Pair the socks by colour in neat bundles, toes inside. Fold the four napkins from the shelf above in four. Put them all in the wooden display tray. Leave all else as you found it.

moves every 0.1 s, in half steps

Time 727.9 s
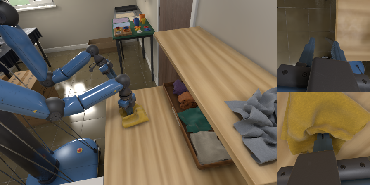C541 R473667396504600497441500419002e403606354 L446648461542591499497500400040e351623435

R498502498
R497502495500500500510
R495504493
R495502493500500500506
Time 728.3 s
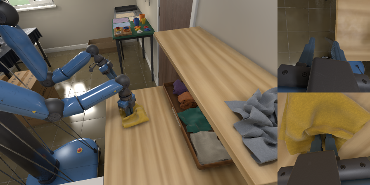C541 R472667395504600497441500419012e402607354 L445648461542591499497500400040e351623435

R495502493
R495502493500500500506
R495502493
R495502493498500500506
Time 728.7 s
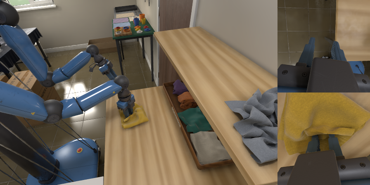C541 R471667394504600498441501419024e401608353 L445648461542591499497500400040e351623435

R495502493
R495502495500500502500
R492492499
R487482504
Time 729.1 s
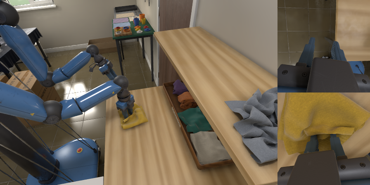C541 R470667393504600497442500419030e400609352 L446648461542591499497500400040e351623435

R487476508
R489476506500498500500
R494482499500484500500
R495488493500470500503
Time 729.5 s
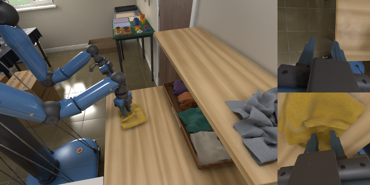C541 R468662394504600497446500416030e398609352 L445648461542591499497500400040e351623435

R496492489500466500500
R497494490500464500500
R497494490500464502500
R496492489500464502500
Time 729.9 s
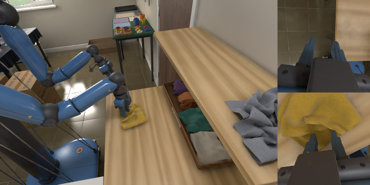C541 R467660392504600499471500404033e397611350 L446648461542591499497500400040e351623435

R496494489500464500500
R497494490500464500500
R496494489500464502500
R496492489500464502500
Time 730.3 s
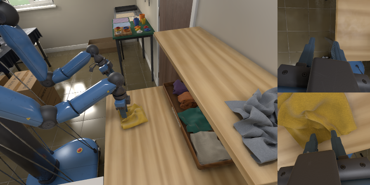C541 R466659389504600500499500400033e396612349 L446648461542591499497500400040e351623435

R497492490500466500503
R496494489500466500500
R496494489500464502500
R497494492500466502500
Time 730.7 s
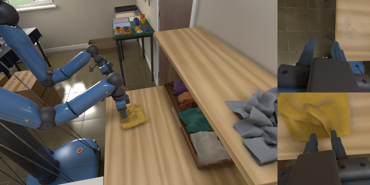C541 R465658387503600501526500403033e395612347 L446648461542591499497500400040e351623435

R499496494500480500500
R498498498
hold
hold
hold
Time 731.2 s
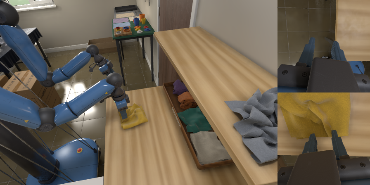C541 R465657386503600501534500406036e395613347 L446648461542591499497500400040e351623435

hold
R497506495500488500497
R495512491500476502496
R495514491500474502500
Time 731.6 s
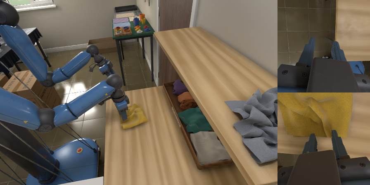C541 R464659385502600501545500411036e394613346 L446648461542591499497500400040e351623435

R495514491500474500500
R493514491500472500500
R493512493500474502500
R497516495500486502500
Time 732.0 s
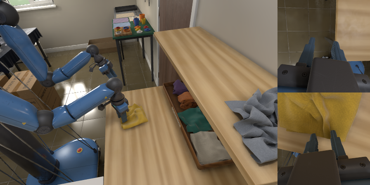C541 R463662383501600501561500421032e393614345 L446648461542591499497500400040e351623435

R498520498
R500522500498500500497
R500520500500500500492
R503510496
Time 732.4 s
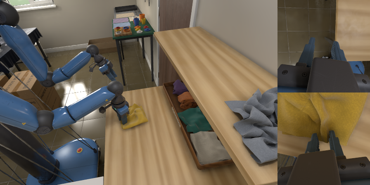C541 R463667383501600501562501421024e393614345 L446648461542591499497500400040e351623435

R503502494500500500491
R505500493
R505500493500500498494
R505498493
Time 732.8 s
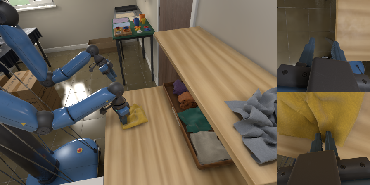C541 R464667382501600501562500421012e393614344 L446648461542591499497500400040e351623435

R505500493500500500494
R505500495500500500494
hold
hold
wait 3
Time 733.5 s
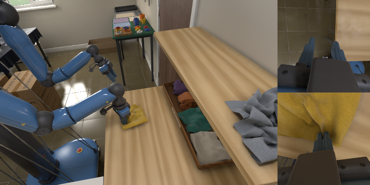C541 R465667381502600501562500421002e393614344 L446648461542591499497500400040e351623435

hold
R497494508500512502500
R494488515500522500500
R491492517500522500500
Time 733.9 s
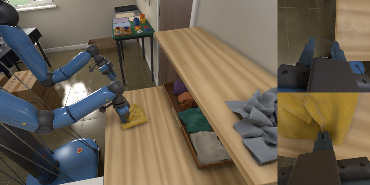C541 R464665383501600501553500415002e393614345 L446648461542591499497500400040e351623435

R492498515500520500500
R492500513500518500500
R492500513500518500500
R492500513500518500500
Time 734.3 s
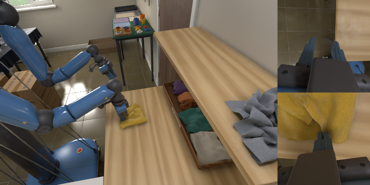C541 R463665386501600501542500409002e393614346 L446648461542591499497500400040e351623435

R494500511500516500500
R497500508500510500500
hold
hold
hold
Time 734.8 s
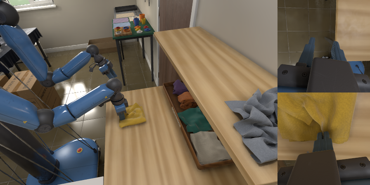C541 R462665387501600500535500406002e393614346 L446648461542591499497500400040e351623435

R500504500500504500500
R500510500500508500500
R500510500
R498508500500502500506
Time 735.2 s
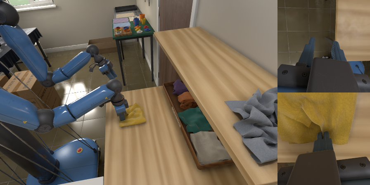C541 R462667387501600500531500405002e393614346 L446648461542591499497500400040e351623435

R498504502
R497502506500500500513
R497504508
R497504508500500500508
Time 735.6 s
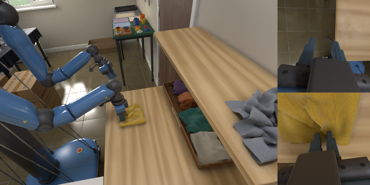C541 R462667388502600500531500405015e392614347 L445648461542591499497500400040e351623435

R497502508
R497504508500500502507
R497504508
R497502508
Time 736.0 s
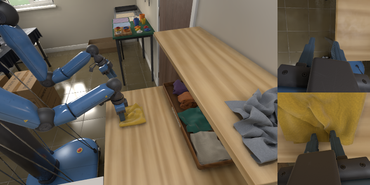C541 R461667390501600500531500405030e393613348 L445648461542591499497500400040e351623435

hold
hold
hold
R500494498500498500505
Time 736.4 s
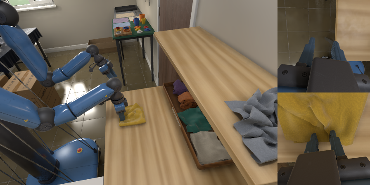C541 R461667391501600500531500405030e393613348 L445648461542591499497500400040e351623435

R503484496500498500509
R507478495502500500500
R507476495502500500514
R505476495500500500500
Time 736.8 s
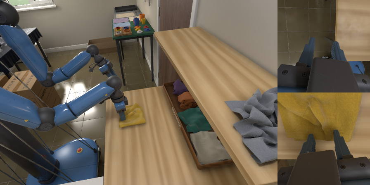C541 R462663390501600501532500405044e393613348 L446648461542591499497500400040e351623435

R505478495
R503486496
hold
hold
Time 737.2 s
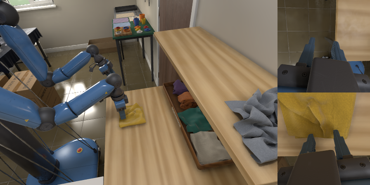C541 R462660389501600500531500405044e394613348 L446648461542591499497500400040e351623435

hold
R514502500500496500503
R526502500498492502504
R530500500498492502500
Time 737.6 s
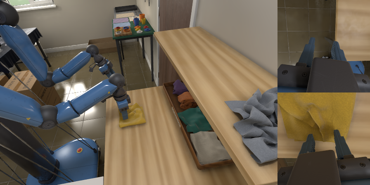C541 R466660389500600499535499406048e397611349 L445648461542591499497500400040e351623435

R528502500498492502500
R518514501
R506524501
R500524500
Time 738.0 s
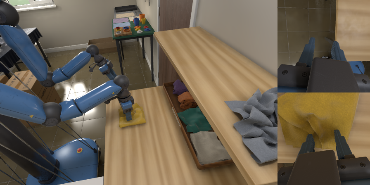C541 R469664389500600499538499407048e400609350 L446648461542591499497500400040e351623435

R498518498500500498493
R501512496
R503504494500500500486
R503498492
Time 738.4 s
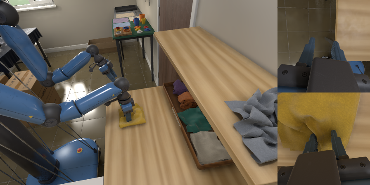C541 R470666388500600499538499407034e400609350 L446648461542591499497500400040e351623435

R503498492
R501502496
hold
R500504500
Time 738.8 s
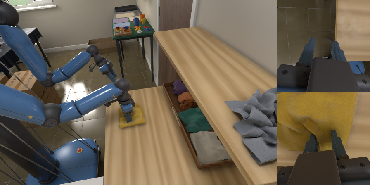C541 R470666387500600499538499407034e400609349 L446648461542591499497500400040e351623435

R500506500
R500506500
R500506500
hold
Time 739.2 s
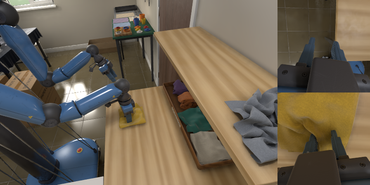C541 R470667387500600499538499407034e400609349 L445648461542591499497500400040e351623435

hold
hold
R498504502500500500506
R497504506500500500512
R497504508
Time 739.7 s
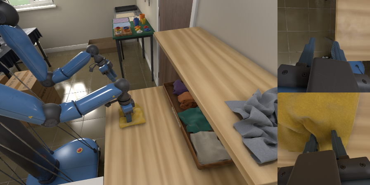C541 R470667388500600499538499407041e400609349 L445648461542591499497500400040e351623435

R495504507500500500518
R495504505
R497504506500500500506
R497504508
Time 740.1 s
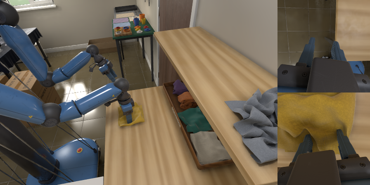C541 R469667389500600499537499407058e400609350 L445648461542591499497500400040e351623435

R495504507498500500506
R495504505
R497504506500500502500
R497504504
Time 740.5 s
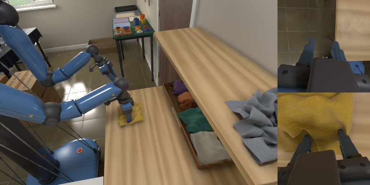C541 R469667391500600499537499407063e400609350 L445648461542591499497500400040e351623435

R498504502
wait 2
R498504500500500500500
R498506502502500500507
R497506504
R497504506500500500513
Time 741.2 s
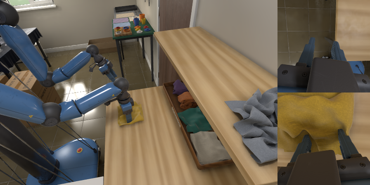C541 R469667391500600500537500407064e400609350 L445648461542591499497500400040e351623435

R495504507
R495504507500498502518
R495504507
R497504508500500500507
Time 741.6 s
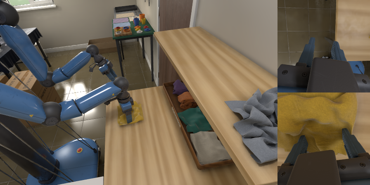C541 R468667392499600500538501408081e400609351 L445648461542591499497500400040e351623435

R497504508
R495504505500500500506
R495504505
R497504506
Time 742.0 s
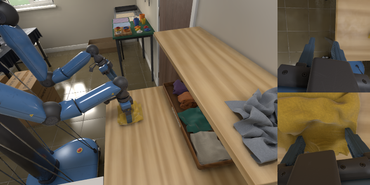C541 R467667394500600501538501407094e399609351 L445648461542591499497500400040e351623435

hold
R498504502
hold
hold
R498492502
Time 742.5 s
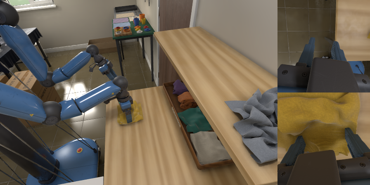C541 R467667394500600501538501407094e400609352 L445648461542591499497500400040e351623435

R496478501498500500490
R492476503500504500490
R483480504500508500470
R481482505500510498500
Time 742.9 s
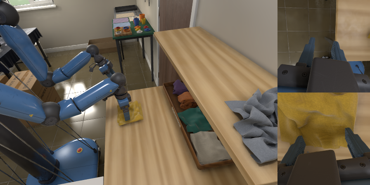C541 R465662395500600500534500406089e398610352 L446648461542591499497500400040e351623435

R481482505500512498460
R481484503500510498465
R481484505500510498464
R481484505500510498500
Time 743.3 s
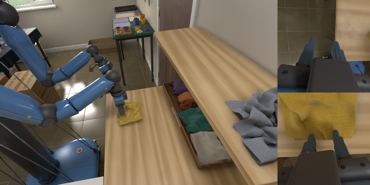C541 R461659396502600501526500403034e395612351 L446648461542591499497500400040e351623435

R481484503500510498500
R488490502
hold
hold
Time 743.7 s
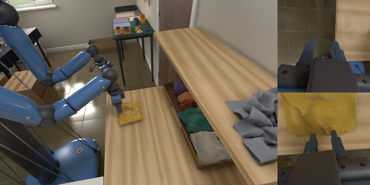C541 R458657397503600501523500403034e393613350 L445648461542591499497500400040e351623435

hold
R508508485500498500497
R512516471500494502494
R513518466500492502500
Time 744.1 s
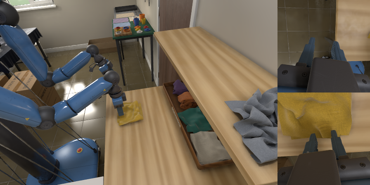C541 R460659393502600500526500403030e393613349 L446648461542591499497500400040e351623435

R515518468500494502500
R509520479
R503520494500498500500
R500522500
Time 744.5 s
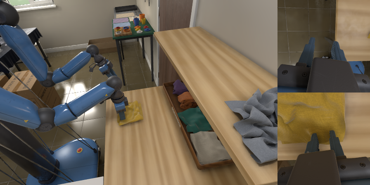C541 R462664389501600500528500404028e393613347 L446648461542591499497500400040e351623435

R498520502500500500495
R500512502
R500504502500500500495
R499498504
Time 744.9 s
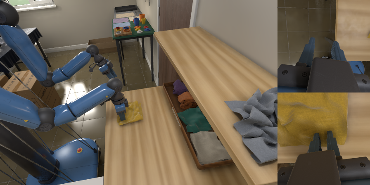C541 R462666389501600500528500404017e393613347 L446648461542591499497500400040e351623435

R499498504500500500494
R497500504
R497500504
hold
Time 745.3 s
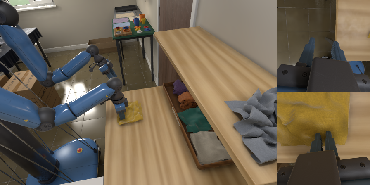C541 R462666390501600500528500404012e393613348 L446648461542591499497500400040e351623435

hold
R500500500500500500494
R500500500500500500494
hold
R500502502
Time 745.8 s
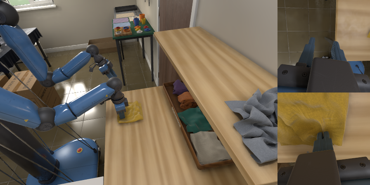C541 R462666390501600500528500404002e393613348 L445648461542591499497500400040e351623435

hold
hold
R498502500
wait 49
R499494508500508500500
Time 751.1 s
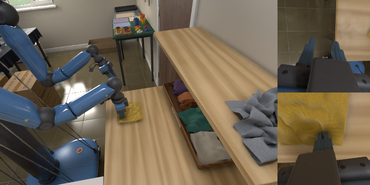C541 R462666391501600500528500404002e393613348 L446648461542591499497500400040e351623435

R497488518500516500500
R497490522500518500495
R497498520500518500500
R497500518500518500500
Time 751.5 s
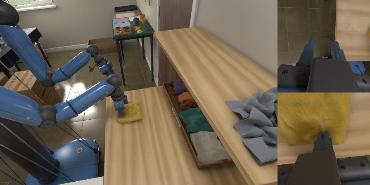C541 R461664395501600500515500401002e394612350 L446648461542591499497500400040e351623435

R495500518500518500500
R495500518500518500500
R495500520500518500500
R495500520500518500500
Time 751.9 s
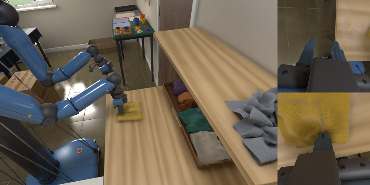C541 R460665399501600500501500400002e395611352 L446648461542591499497500400040e351623435

R495502518500516500500
R499500510500510500500
hold
hold
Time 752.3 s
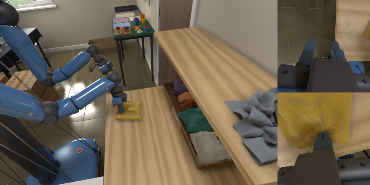C541 R460665401501600500493500400002e395611353 L446648461542591499497500400040e351623435

hold
R500506500
R500510502500500500510
R499506506500500500509
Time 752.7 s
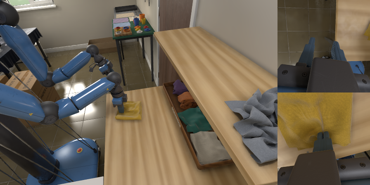C541 R460666401501600500493500400002e395610354 L446648461542591499497500400040e351623435

R501502510500500500520
R500502512
R501498510500500500514
R495488507500498500500
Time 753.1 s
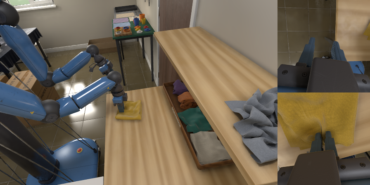C541 R460666404501600499494500400016e396610355 L446648461542591499497500400040e351623435

R489476504500496500519
R488472502500494500500
R488472502500494500504
R488472502500494500500
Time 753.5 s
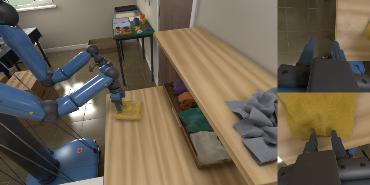C541 R457660405501600500498500400034e395610355 L446648461542591499497500400040e351623435

R488474500500494500500
R494484501
hold
hold
hold
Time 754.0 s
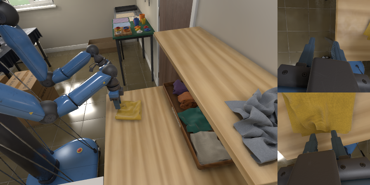C541 R456657405501600500500500400034e394611355 L446648461542591499497500400040e351623435

R507508505502504500503
R515518510502508502504
R518522513500508502500
R516524512500508502500
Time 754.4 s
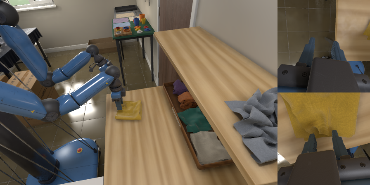C541 R459660407500600500495500400038e396609357 L446648461542591499497500400040e351623435

R511528508
R504530503
R500524500
R498516500
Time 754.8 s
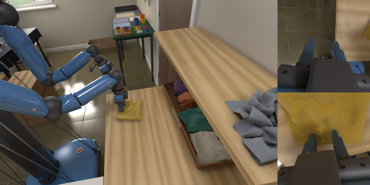C541 R460666408500600500493500400038e398608358 L446648461542591499497500400040e351623435

R498510500
R500506500500500500505
R500506502
R499506504500500500510
